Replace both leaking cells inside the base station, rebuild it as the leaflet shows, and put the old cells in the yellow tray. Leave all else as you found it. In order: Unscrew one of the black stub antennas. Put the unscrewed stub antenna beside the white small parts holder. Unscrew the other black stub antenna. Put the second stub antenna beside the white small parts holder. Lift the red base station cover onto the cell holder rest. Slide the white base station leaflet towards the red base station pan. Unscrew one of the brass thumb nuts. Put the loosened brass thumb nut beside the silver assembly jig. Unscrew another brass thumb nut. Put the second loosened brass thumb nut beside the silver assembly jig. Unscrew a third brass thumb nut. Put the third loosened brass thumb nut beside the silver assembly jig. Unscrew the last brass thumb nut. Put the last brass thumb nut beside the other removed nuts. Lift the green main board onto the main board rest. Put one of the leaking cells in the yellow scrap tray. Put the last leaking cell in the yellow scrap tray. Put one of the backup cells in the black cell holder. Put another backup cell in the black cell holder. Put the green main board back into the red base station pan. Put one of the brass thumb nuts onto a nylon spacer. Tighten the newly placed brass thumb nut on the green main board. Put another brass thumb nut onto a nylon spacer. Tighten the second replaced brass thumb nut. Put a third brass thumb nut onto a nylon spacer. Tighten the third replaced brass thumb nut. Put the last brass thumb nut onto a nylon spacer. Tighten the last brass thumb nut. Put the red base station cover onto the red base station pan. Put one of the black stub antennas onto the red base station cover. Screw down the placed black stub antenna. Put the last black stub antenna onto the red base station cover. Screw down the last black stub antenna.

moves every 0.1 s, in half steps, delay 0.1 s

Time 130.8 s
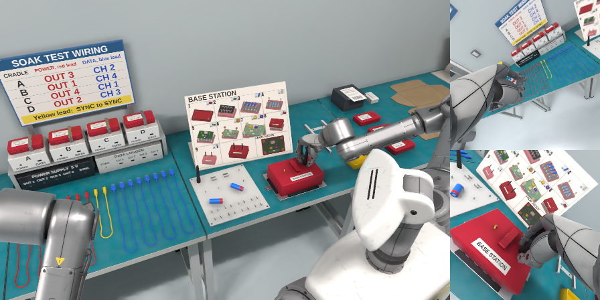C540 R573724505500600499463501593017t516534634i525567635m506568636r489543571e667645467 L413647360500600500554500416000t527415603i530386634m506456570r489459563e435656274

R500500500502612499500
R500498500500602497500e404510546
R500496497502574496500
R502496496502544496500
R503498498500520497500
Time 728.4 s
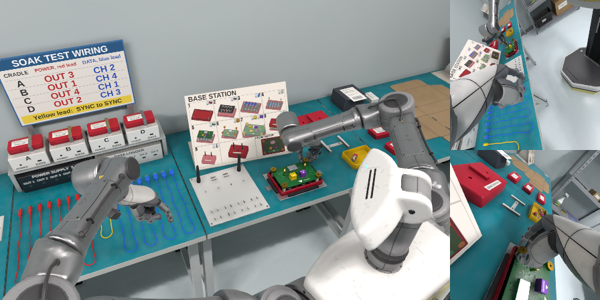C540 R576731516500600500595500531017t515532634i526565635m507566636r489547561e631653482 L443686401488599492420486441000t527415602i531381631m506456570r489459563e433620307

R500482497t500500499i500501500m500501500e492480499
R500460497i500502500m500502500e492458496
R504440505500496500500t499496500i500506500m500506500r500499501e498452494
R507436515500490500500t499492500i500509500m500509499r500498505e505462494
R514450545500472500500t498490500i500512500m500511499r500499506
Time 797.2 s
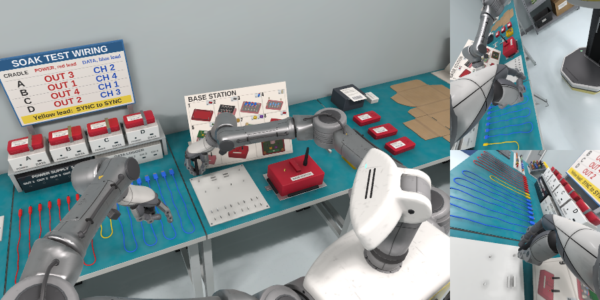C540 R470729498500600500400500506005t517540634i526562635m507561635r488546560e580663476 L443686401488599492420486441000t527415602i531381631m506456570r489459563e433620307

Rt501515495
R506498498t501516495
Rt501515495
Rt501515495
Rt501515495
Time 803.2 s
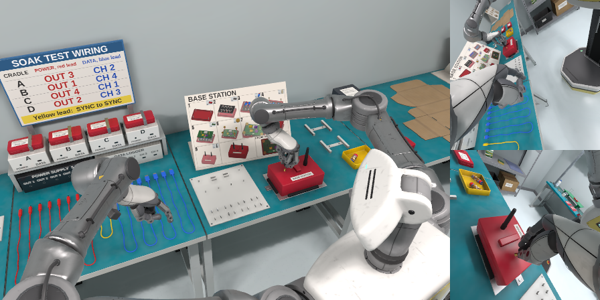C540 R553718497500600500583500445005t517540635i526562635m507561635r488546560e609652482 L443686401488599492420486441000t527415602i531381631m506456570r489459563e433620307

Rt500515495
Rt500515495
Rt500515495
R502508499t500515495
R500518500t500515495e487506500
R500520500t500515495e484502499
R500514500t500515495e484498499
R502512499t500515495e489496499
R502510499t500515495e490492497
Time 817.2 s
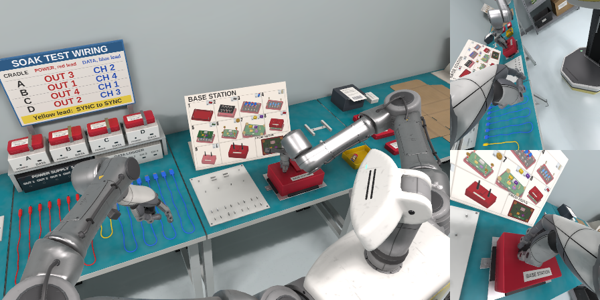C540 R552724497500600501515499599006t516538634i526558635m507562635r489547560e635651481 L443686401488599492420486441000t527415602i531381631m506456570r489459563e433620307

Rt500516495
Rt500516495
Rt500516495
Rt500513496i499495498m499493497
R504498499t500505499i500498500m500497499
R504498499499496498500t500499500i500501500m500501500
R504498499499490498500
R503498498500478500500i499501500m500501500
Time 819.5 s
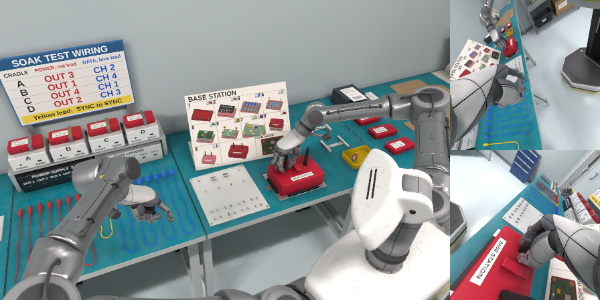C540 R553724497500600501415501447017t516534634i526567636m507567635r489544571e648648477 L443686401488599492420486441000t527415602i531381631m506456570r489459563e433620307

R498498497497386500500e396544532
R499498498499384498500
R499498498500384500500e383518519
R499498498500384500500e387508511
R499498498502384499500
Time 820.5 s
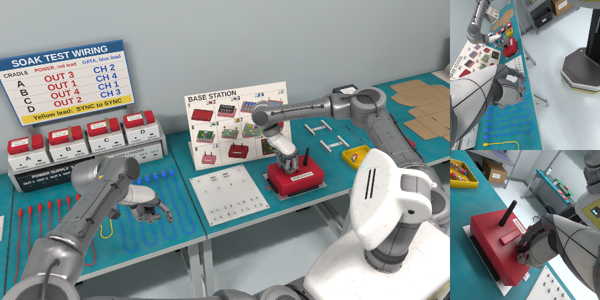C540 R552724497500600499578500437017t516534634i526567636m507567635r489544571e608649482 L443687401488599492420486441000t527415602i531381631m506456570r489459563e433620307

R503500500502478499500
hold
hold
hold
R502498499
Re498512501
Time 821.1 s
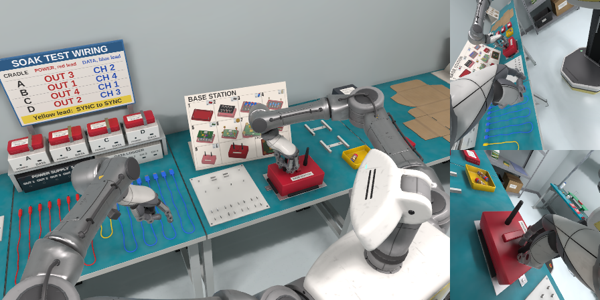C540 R552724497501600500586500449017t516534634i526567636m507567635r489544571e606648482 L443686401488599492420486441000t527415602i531381631m506456570r489459563e433620307

Re501530504
Rt500501500i500497500m500498500e504536505
Rt501505500i500494500m500495500
R502498499i500494500m500495500
Rt501504500i499494500m500495500
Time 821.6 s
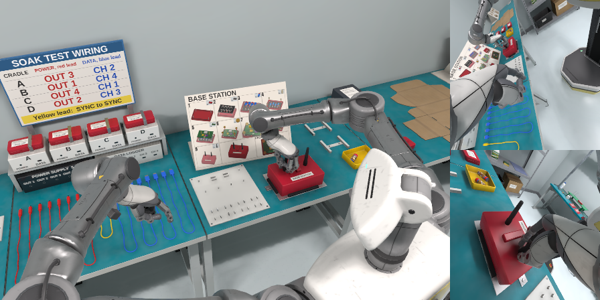C540 R552724497501600500586500449010t516536634i526562636m507563635r489544571e608653482 L443686401488599492420486441000t527415602i531381631m506456570r489459563e433620307

Rt500499500i499494500m500495500
Rt500501499i499497499m500499499
Rt501508498i499496498m500497498r500500499
R500500500500502500500t502515496i499494497m500496497r500500497
R502498499500504500500t502518495i498492497m499493497
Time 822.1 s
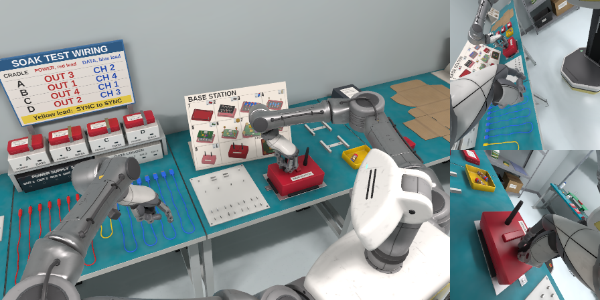C540 R552724497501600500586499449007t516538634i526561636m507561635r489544570e607653482 L443686401488599492420486441000t527415602i531381631m506456570r489459563e433620307

R502498499500512500500t501516495r500500497
R503498498500526500500t501511497i498493498m500495498r500500497
R503498498500546500500t501510497r500500497
R503498498500564500500t501510497r500501497
R502498499501588502500t501511496r500501497e525502503
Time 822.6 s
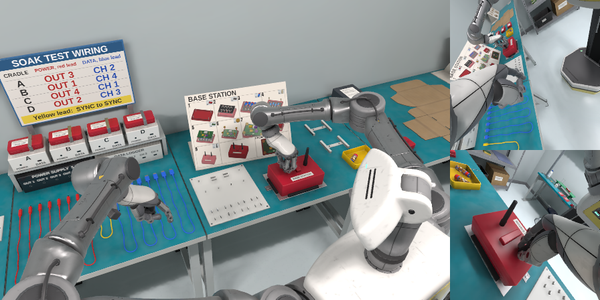C540 R552724497501600500566499424006t516538634i526561636m507561635r489544565e609654483 L443686401488599492420486441000t527415602i531381631m506456570r489459563e433620307

R502498499500604503500t501513496i499492497m499495498r500501497
R504498499500614503500t501514495m499494497r500501497e567496501
R504498499498614501500t501516495i498491497m499493497
R503498500500616503500t501516495r500501498e591486493
R502498499500616503500t501516495r500501499
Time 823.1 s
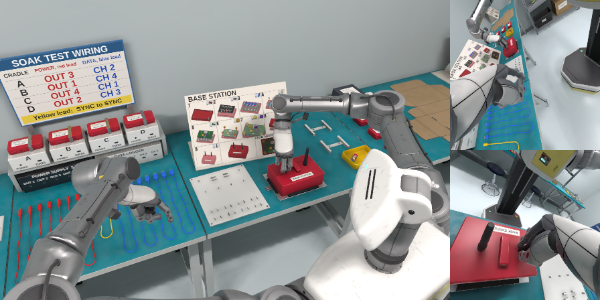C540 R552724497501600500472500404005t517539634i526560636m506560635r489546561e628651482 L443686401488599492420486441000t527415602i531381631m506456570r489459563e433620307

R503498498500614503500t501515495i498491496r500501499e600472478
R503498498500614503500t501515495
R502498499501608502500t501516494e580454469
R503498500504600502500t501515495
R502498499502586503500t501515495e533444474
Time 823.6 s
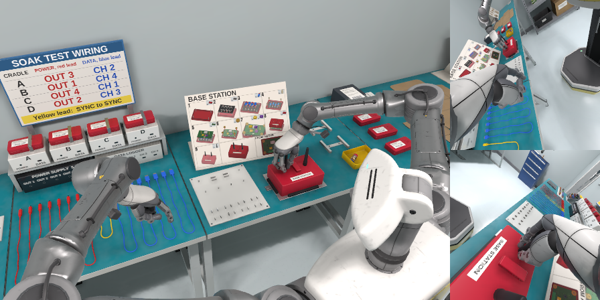C540 R552724497502600499405502470005t517539634i527560636m506560635r489547560e649641475 L443686401488599492420486441000t527415602i531381631m506456570r489459563e433620307

R502498499502570503500t500514495i497491497
R502498499502560503500t500515495
R502498496501558502500t500515495e524506492
R501498494501564502500t500515495i497490496m500495497e540558499
R499500496501576502500t500515495e538586506
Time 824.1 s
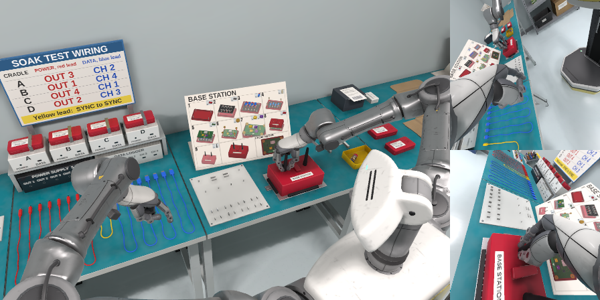C540 R552724497501600499404502528005t517539634i526560636m506560635r489547560e655638472 L443686401488599492420486441000t527415602i531381631m506456570r489459563e433620307

R502498499502588503500t500515495
R502498499501602502500t500515495
R499498498501612502500t500515495
R499498498503614500500t500515495
R499496498502612499500t500515495e404520536
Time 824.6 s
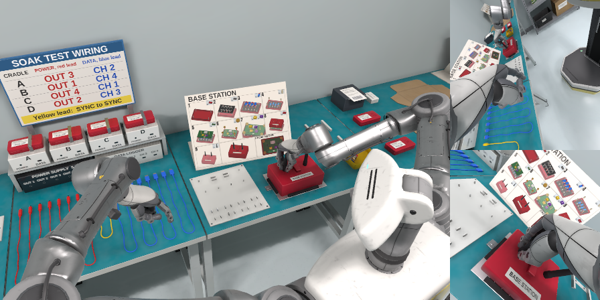C540 R552724497499600500463500593005t517538634i526560635m506560635r489547560e650652477 L443686401488599492420486441000t527415602i531381631m506456570r489459563e433620307

R500496500500594497500t500516495m500495498
R500496500502568496500t500516494
R502496499502538496500t500516494i498492497
Rt500516494
Rt500516494
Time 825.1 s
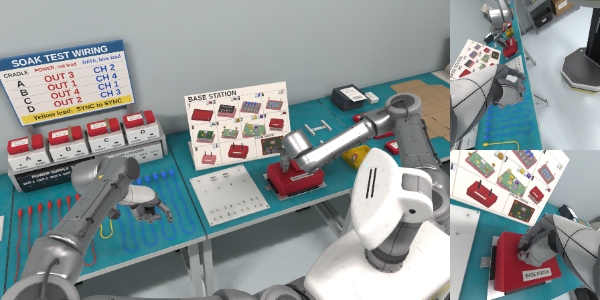C540 R552724497499600500515500599005t517538634i526560635m506560635r489547560e636654481 L443686401488599492420486441000t527415602i531381631m506456570r489459563e433620307

Rt500516495
Rt500512496i498494498m500496498
Rt500504499i499498499m500499499
R502496499500498500500t500499500i500501500m500501500
R502496499500490500500
R502498499500478500500i500501500m500501500
R502500499499444498500t500500499i500501500m500501500e549490488
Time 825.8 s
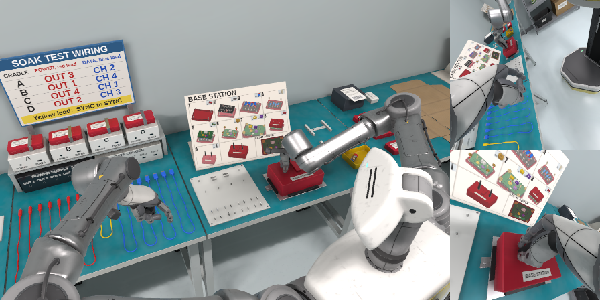C540 R552724497500600501510499599009t516536634i526561636m506561635r489547560e638654481 L443686401488599492420486441000t527415602i531381631m506456570r489459563e433620307

R502500499499408498500t500498500i500503500m500503500
R504498499498390501500t499496500i500504500m500505500
R506498498500386503500t499496500e584478465
R504498499500384503500t500498500i500503500r500499503
R504498499497388502500t500501500i500502500r500498506e528450478
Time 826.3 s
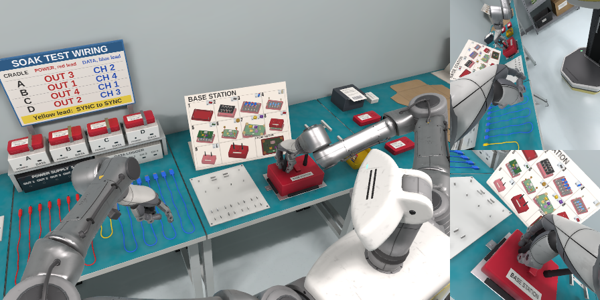C540 R552724497501600500432501573018t515532634i526565635m506567635r489547560e657648473 L443686401488599492420486441000t527415602i531381631m506456570r489459563e433620307

R503496500497404502500r500497507
R501494502498424504500i499501500r500498506
R501496502500434503500t500501500r500499505
R501496502501434502500e470500513
R499496498500428500500e478544520
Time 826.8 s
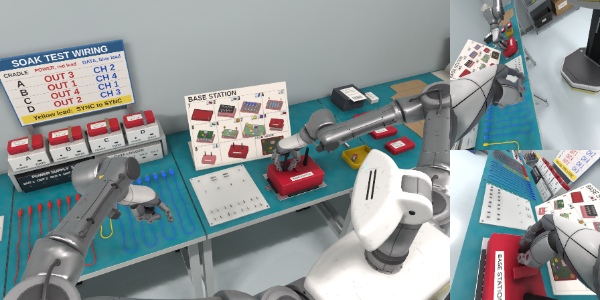C540 R553724497500600501400500506017t516533634i525567635m506567635r489543570e654639472 L443686401488599492420486441000t527415602i531381631m506456570r489459563e433620307

R499498496497424500500
R499500496496414498500
R499498496497400500500
R499498496497390500500
R499498496496386498500
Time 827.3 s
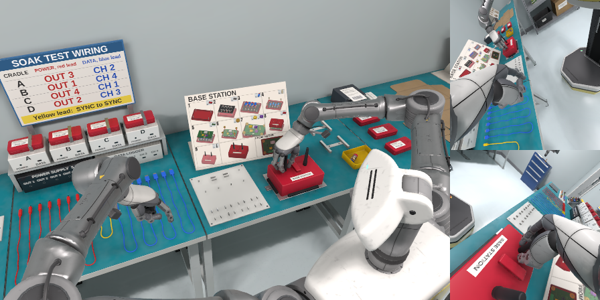C540 R553724497499600501425500434017t516534634i525567635m506567635r489543571e642652479 L443686401488599492420486441000t527415602i531381631m506456570r489459563e433620307

R499498496498384497500e384530524
R501498494499384496500r500500501e381510516
R499496496500384497500
R500496497500384497500e401504503
R500498497502386496500e405472498
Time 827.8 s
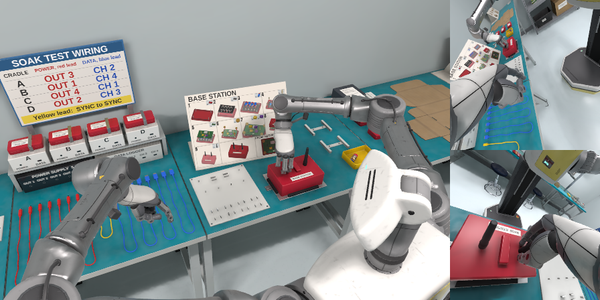C540 R552724497498600500518500402017t516534634i525567635m506567635r489543572e618656483 L443686401488599492420486441000t527415602i531381631m506456570r489459563e433621307

R502498496502386496500e415448492
R502498496502400496500e440458491
R503498498502430496500e458468492
R503498498500460497500
R503498500
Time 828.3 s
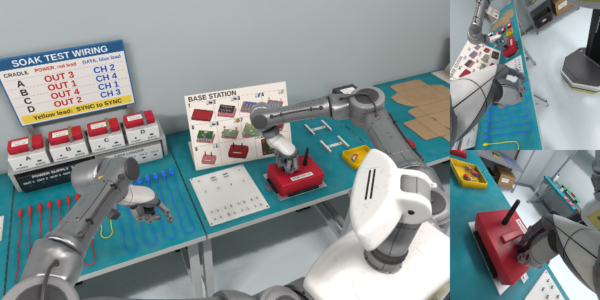C540 R552724497500600500584500446017t516534634i525567635m506567635r489543572e606646481 L443686401488599492420486441000t527415602i531381631m506456570r489459563e433620307

R503498500502496499500
hold
hold
hold
Re500518503
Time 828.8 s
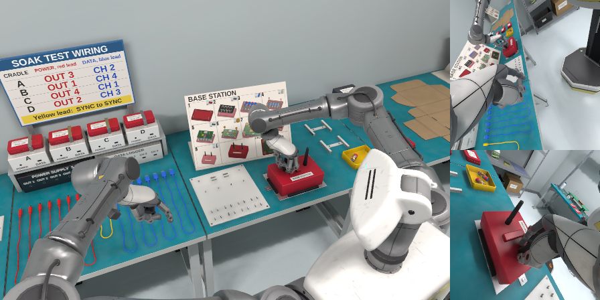C540 R552724497500600500586500449017t516534634i525567635m506567635r489543572e605646481 L443686401488599492420486441000t527415602i531381631m506456570r489459563e433620307

Re504530505
R504500499t500503500i500497500m500498500e506534505
Rt501505500i500495500m500496500
Ri500495500m500496500
R503500498t500499500i500495500m500496500
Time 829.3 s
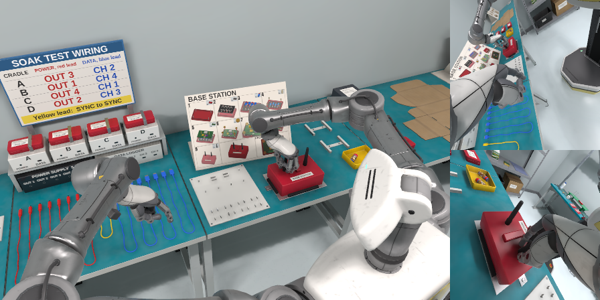C540 R552724497501600500586500449012t516536635i525564636m506564635r489543572e607651482 L443686401488599492420486441000t527415602i531381631m506456570r489459563e433620307

R503500498500502500500t500499500i500495500m500496500
Ri500499500m500495500
Rm500498500
Rt501508498i499496499m500499499r500500499
R502498499500506500500t501513497i499493498m500497498r500500497
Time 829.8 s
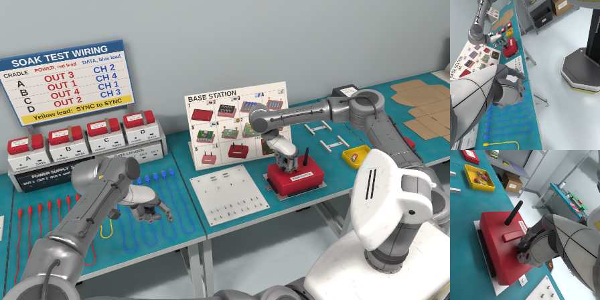C540 R552724497501600500586500449010t516535635i525561636m506561636r489543571e607651482 L443686401488599492420486441000t527415602i531381631m506456570r489459563e433620307

R502498499500516500500t501512497i499494498
R503498500500530500500t501512497i499494498m500496498r500500497
R504498499500550500500t501512496i499493497m500495497r500500497
R504500499501572502500t501512496r500500497
R504500499500594503500t501513496r500500497e535502503
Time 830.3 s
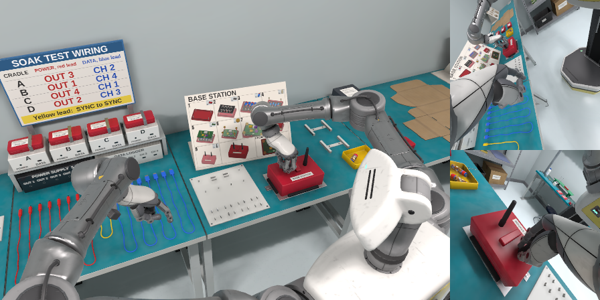C540 R552724497501600501562500422006t516537634i526559635m507560634r489543566e610652482 L443686401488599492420486441000t527415602i531381631m506456570r489459563e433620307

R504498499498608501500t501514495i498493497m499495498r500501497
R504498499498614501500t501515495r500501497e570494499
R504498499498616501500t501515495i497492497r500501497
R504498499500616503500t501515495m500495498e594482491
R504498499500616503500t501515495r500501498
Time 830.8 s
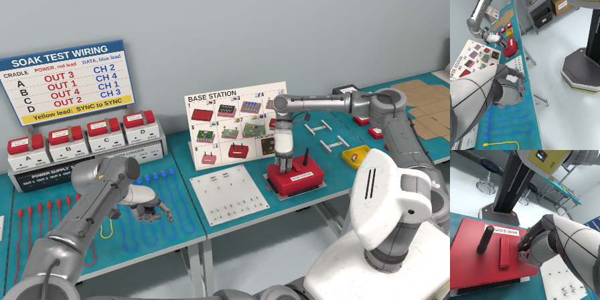C540 R552724497501600500468500405006t516538634i526560635m506559634r489545562e629649482 L443686401488599492420486441000t527415602i531381631m506456570r489459563e433620307

R504498499501618502500t501514495e597462475
R504498499500614503500t501514496r500502499
R504498499500606503500t501514496e570450469
R504498499501598502500t501514496
R503498498501580502500t500514495
